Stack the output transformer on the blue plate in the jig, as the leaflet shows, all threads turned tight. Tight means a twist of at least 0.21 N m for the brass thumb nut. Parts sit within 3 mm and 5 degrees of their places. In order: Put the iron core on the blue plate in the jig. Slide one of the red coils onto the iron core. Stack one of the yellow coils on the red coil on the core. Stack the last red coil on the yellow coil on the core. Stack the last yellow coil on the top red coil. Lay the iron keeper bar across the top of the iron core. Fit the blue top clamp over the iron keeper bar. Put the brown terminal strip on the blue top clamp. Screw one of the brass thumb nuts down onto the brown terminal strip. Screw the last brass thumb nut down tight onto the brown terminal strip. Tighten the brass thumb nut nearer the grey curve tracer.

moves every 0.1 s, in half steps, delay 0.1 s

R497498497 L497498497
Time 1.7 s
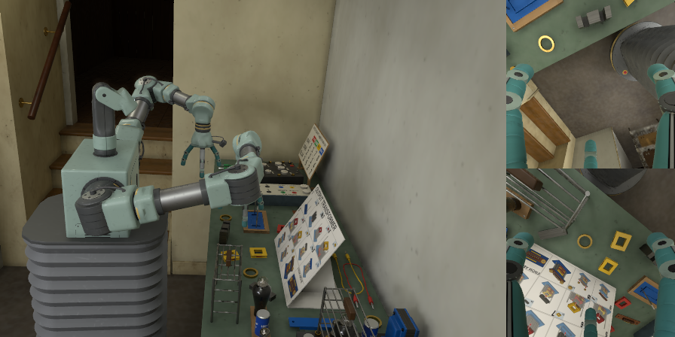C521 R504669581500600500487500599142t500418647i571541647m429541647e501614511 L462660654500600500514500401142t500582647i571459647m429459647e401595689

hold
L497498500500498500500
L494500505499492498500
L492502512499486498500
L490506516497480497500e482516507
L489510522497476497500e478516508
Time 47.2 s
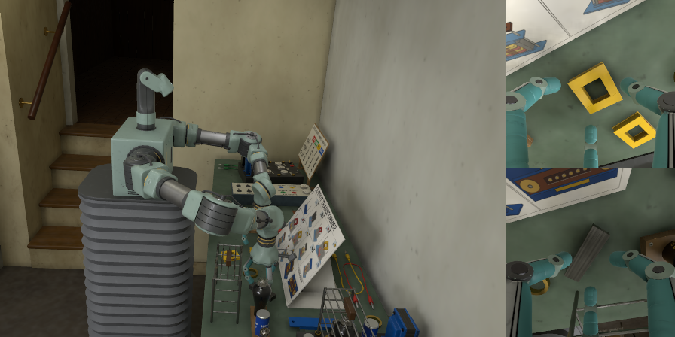C521 R525720555500600500434500425054t500465646i531517646m469517646e486633504 L523726621500600500513501401082t500549647i543475647m457476647e507645685

hold
hold
Lt500496500i496502500m504502500
Lt500495500
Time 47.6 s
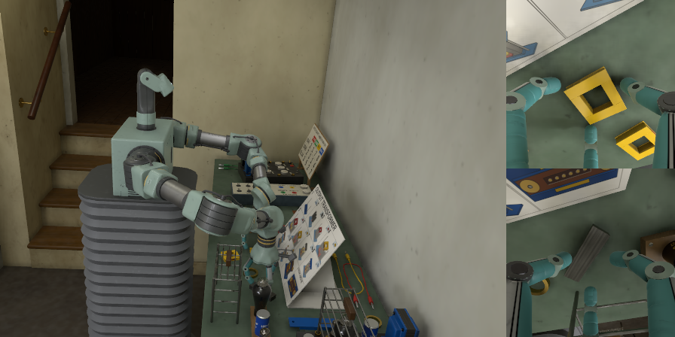C521 R525720555500600500434500425054t500465646i531517646m469517646e486633504 L523729621500600500513500401082t500549647i543475647m457476647e506646684

L498498501t500495500i496502500m504502500
Lt500495500i496502500m504502500
Lt500495500i496503500m505503500
Lt500498500i496503500
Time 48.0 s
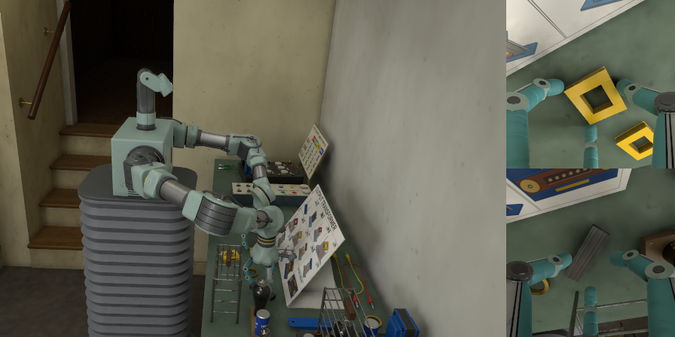C521 R525720555500600500434500425054t500465646i531517646m469517646e486633504 L523729620500600500513500401071t500543647i538478647m462478647e506646684

Li499500500m501500500
Lt500494499i493504499m507504499
Lt500488497i486507497m513508497
Lt500484496i482510495m518511495
Lt500486496m518510495
hold
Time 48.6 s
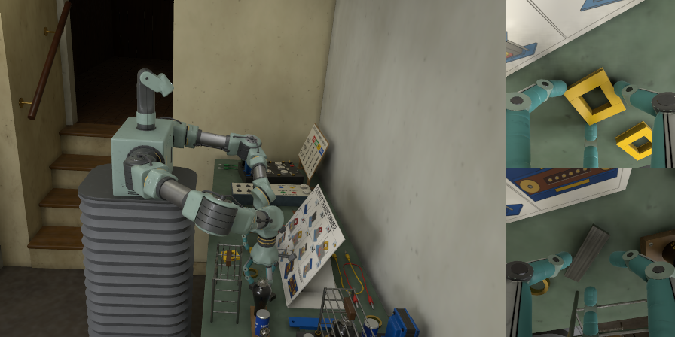C521 R525720555500600500434500425054t500465646i531517646m469517646e486633504 L523729621500600501513501401066t500539646i536480646m463479647e506646684

Lt500488497m519510494
Li482508496m519509495
Li482508495m519508495
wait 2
L497476503
L497452505500498500500t500490498i481507495m519507495
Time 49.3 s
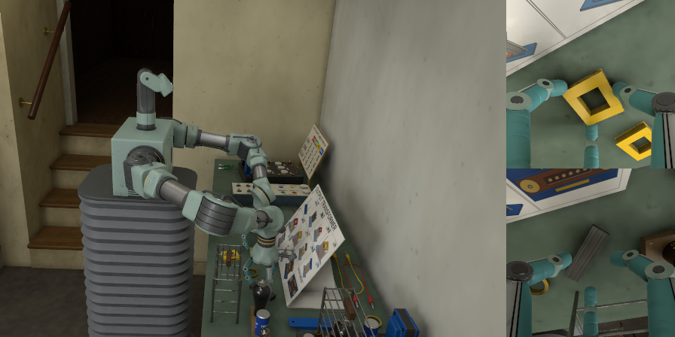C521 R525720556500600500434500425054t500465646i531517646m469517646e486633504 L523729620500600501513501401064t500538646i536480646m464480646e506646684

L496424514500490500500
L495410528500480500500
L491406552500464500500
L488408573500450500500
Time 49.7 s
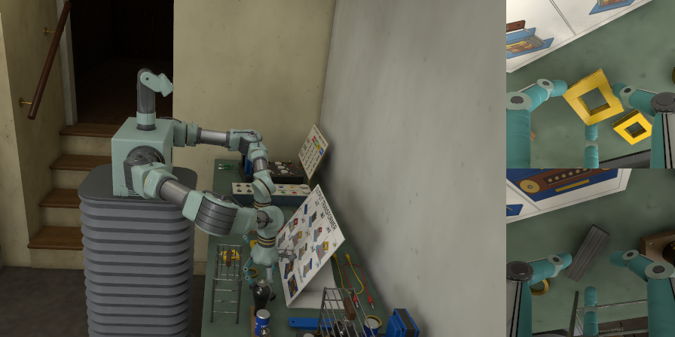C521 R525720555500600500434500425054t500465646i531517646m469517646e486633504 L523718623500600501519501402064t500538646i536480646m464480646e507637690

L485416588498438501500
L484418594498432501500i480506495m520506495
L484420597501430502500
L484422597501430502500
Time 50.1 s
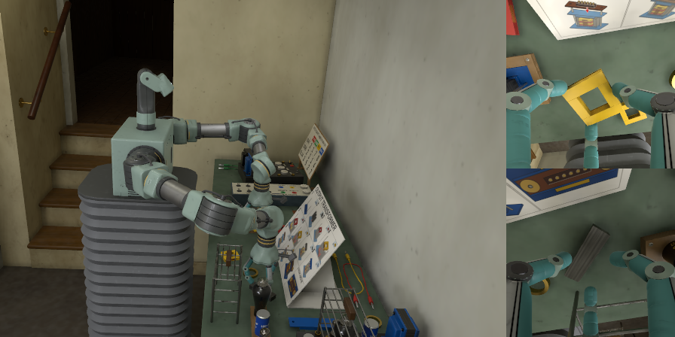C521 R525720556500600500434500425054t500465646i531517646m469517646e486633504 L522706635500600500547500412064t500538646i536480646m464480646e504631701

L483430595501432502500
L483444595501432502500
L483462595501432502500i481505495m519506495
L484478597501430502500
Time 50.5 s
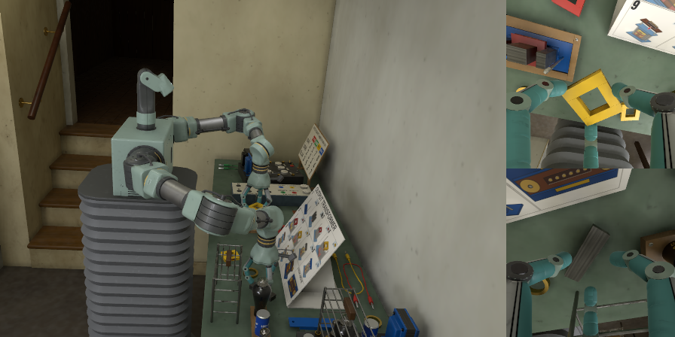C521 R525720555500600500434500425054t500465646i531517646m469517646e486633504 L519694652499600500580501441064t500537646i536480646m464480646e496625720

L484490597501430502500
L483498595501432502500t500492498i480507495m520506495
L485508591501434502500
L485520582500440500500
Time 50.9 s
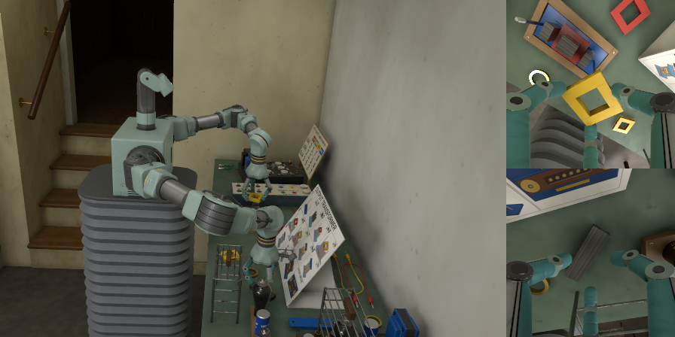C521 R525720556500600500434500425054t500465646i531517646m469517646e486633504 L517692668498600500597502477064t500537646i536479646m464479646e488627733

L488544564500454500500
L490564545502470499500i481506495m520505495
L495570522503484500500
L496560508
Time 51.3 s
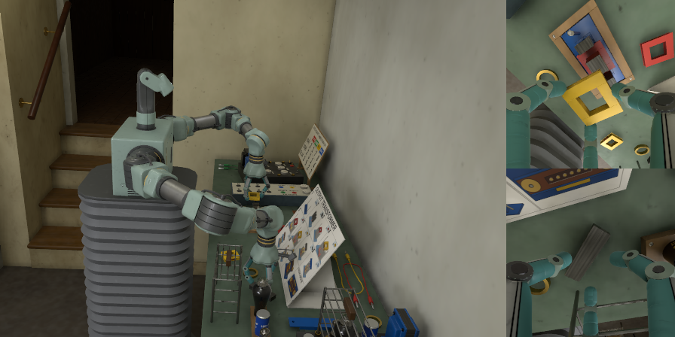C521 R525720556500600500434500425054t500465646i531517646m469517646e486633504 L515700678498600500600502502064t500537646i536479646m464479646e483633740

L498536501
hold
hold
hold
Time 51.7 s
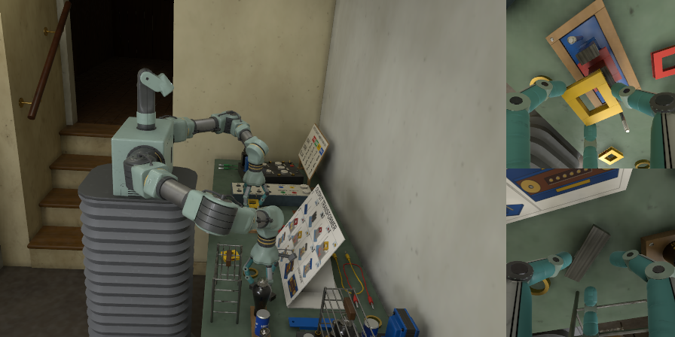C521 R526720556500600500434500425054t500465646i531517646m469517646e486633504 L515706679498600501600502504064t500536646i536479646m464479646e483636740

Lt500493498i480505495
hold
Lt500494499
L499496498
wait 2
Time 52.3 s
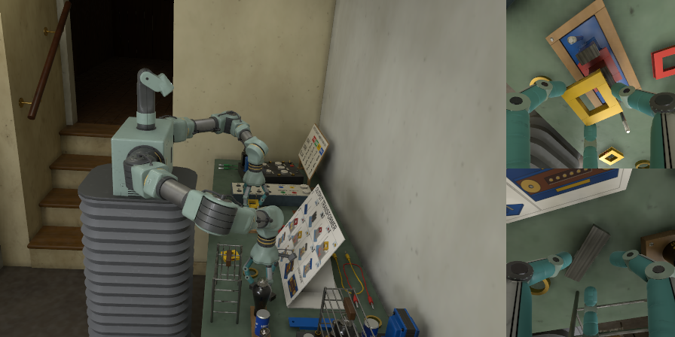C521 R525720556500600500434500425054t500465646i531517646m469517646e486633504 L515706679498600501600502504064t500537646i536478646m464479646e483636740

L511502507499498498500m521505495
L523508512
L528512515
L524514514
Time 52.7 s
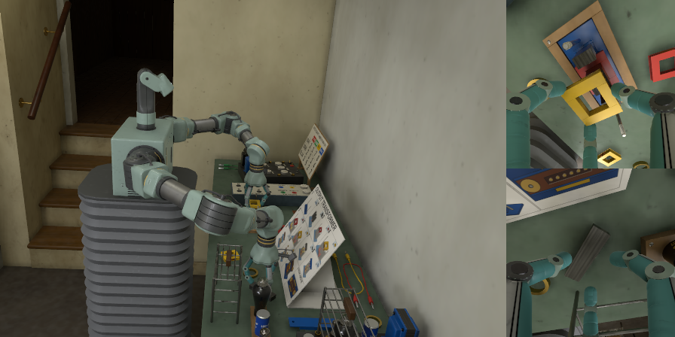C521 R525720556500600500434500425054t500465646i531517646m469517646e486633504 L518708680499600500600501505064t500537646i536478646m464478646e483637740

L515514508i479505495
L505516503t500495499
L501522502
L497530500m521505495
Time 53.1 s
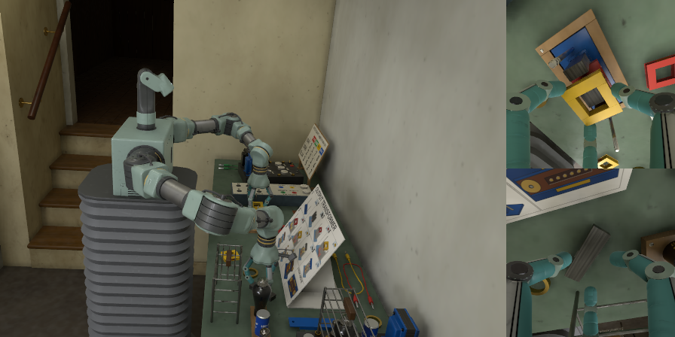C521 R525720556500600500434500425054t500465646i531517646m469517646e486633504 L520710681499600500600501505064t500537646i536478646m464478646e483638739

L497538500
L497542500
L497538500
L499528498
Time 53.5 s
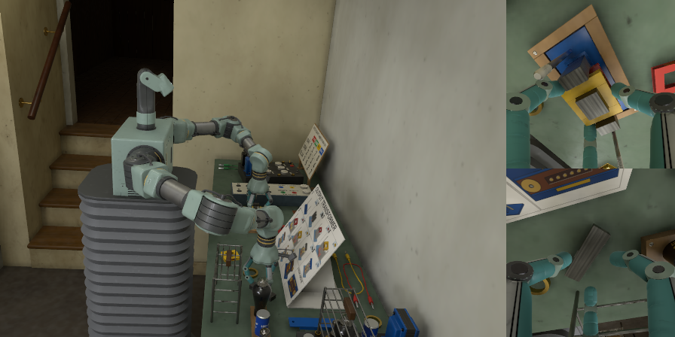C521 R525720556500600500434500425054t500465646i531517646m469517646e486633504 L520718681499600500600501505064t500537646i536478646m464478646e483643739

L497514500
hold
hold
L497500500t500496499i485505497m515505497
Lt500499499i495501499m505501499
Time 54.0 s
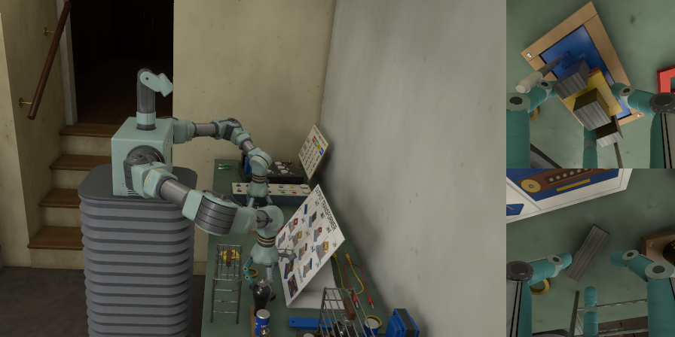C521 R525720556500600500434500425054t500465646i531517646m469517646e486633504 L520720681499600500600501505066t500538646i538478646m463478646e483644738

Lt500501500i501500500m499500500
Lt500502500i501499500m498499500
Lt500503500i502498500m498498500
Lt500504500i503497500m497497500
Lt500509500i506496500m494497500
Li505498500m496498500
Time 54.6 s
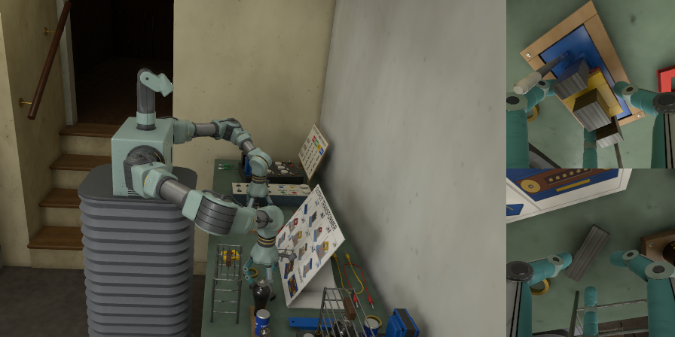C521 R525720556500600500434500425054t500465646i531517646m469517646e486633504 L520720681499600500600501505075t500543646i541476646m460476646e483644738

Li501500500m499500500
Lm500501500
L498492501
L498474501
L498450501t500502500i501500500m499500500
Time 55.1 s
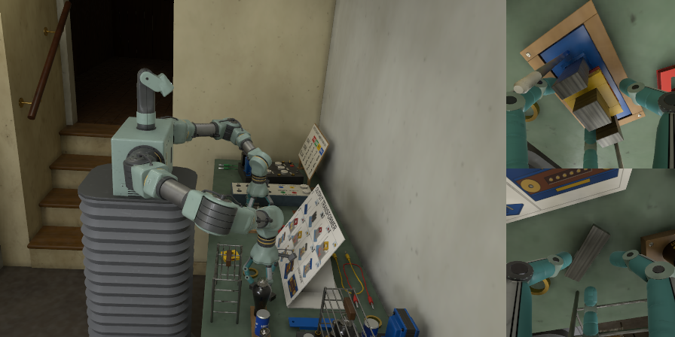C521 R525720556500600500434500425054t500465646i531517646m469517646e486633504 L520720681499600500600501505081t500548646i542475646m458476646e483644738

L500414500500504500500
L503388497500510500500
L515384493500526500500
L526398491500544500500
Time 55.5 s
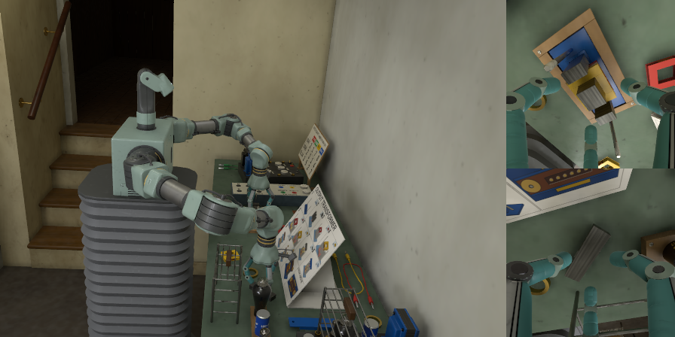C521 R525720556500600500434500425054t500465646i531517646m469517646e486633504 L521706681499600500600501502083t500549646i543475646m457476646e483634739

L537428488500560500500
L543454485500568500500
L544472484500572500500
L544480484499572498500
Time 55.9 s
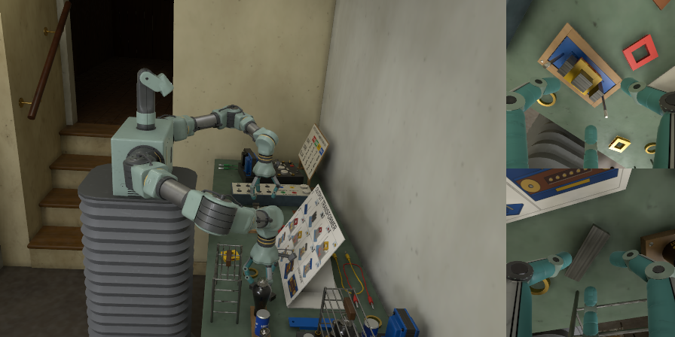C521 R525720556500600500434500425054t500465646i531517646m469517646e486633504 L527695679499600500595501470083t500550646i543475646m457476646e487626735

L543482485499572498500
L543482485499572498500
L543482485499572498500
L543482485500572500500
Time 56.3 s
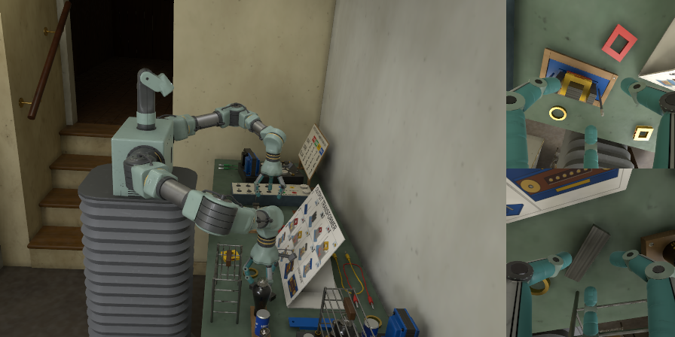C521 R525720556500600500434500425054t500465646i531517646m469517646e486633504 L534692677499600500578501438083t500550646i543475646m457476646e489624731

L543482485500572500500
L544482484499572498500
L544482484499572498500
L543484485499572498500
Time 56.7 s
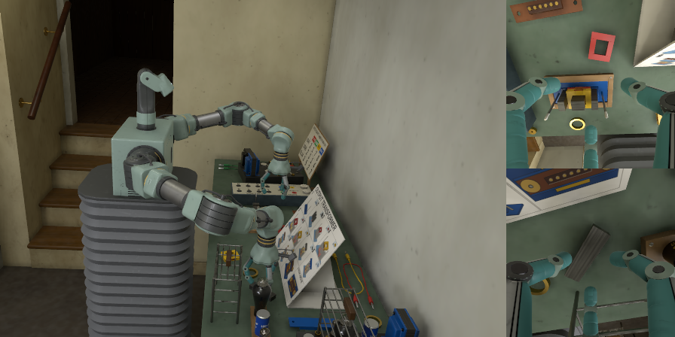C521 R525720556500600500434500425054t500465646i531517646m469517646e486633504 L542689674499600500542500409083t500550646i543475646m457476646e494620723

L543484485500572500500
L541490487500570497500
L535516489500560497500
L526548491500548497500
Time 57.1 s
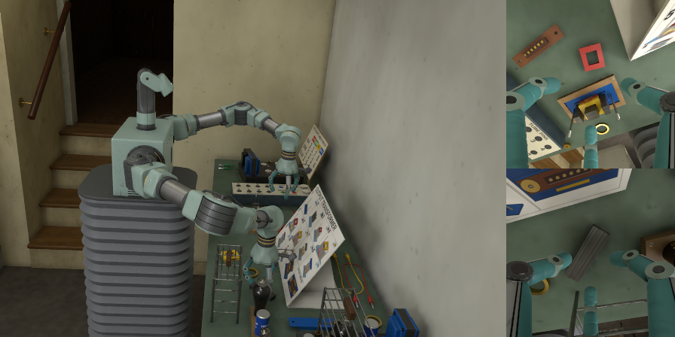C521 R525720556500600500434500425054t500465646i531517646m469517646e486633504 L550688671499600500503500400083t500550646i543475646m457476646e497619716

L513590494500530500500
L506616498
L500632500
L498628501
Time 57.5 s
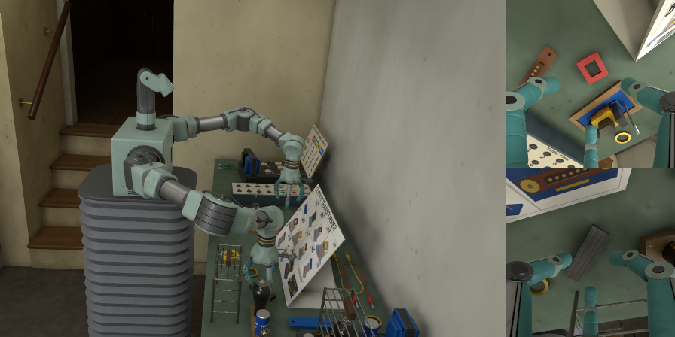C521 R525720556500600500434500425054t500465646i531517646m469517646e486633504 L553702670499600500486500401083t500550646i543475646m457476646e500629713

L497604503
L497576503
L496540501
L496518501
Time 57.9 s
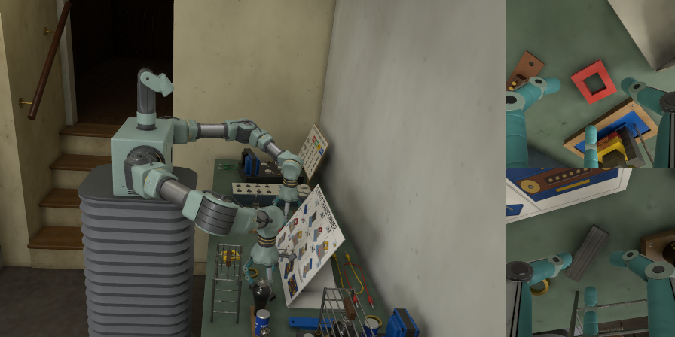C521 R525720556500600500434500425054t500465646i531517646m469517646e486633504 L553719670499600500486500401083t500550646i543475646m457476646e501639712

hold
hold
hold
L498514501
L497532503
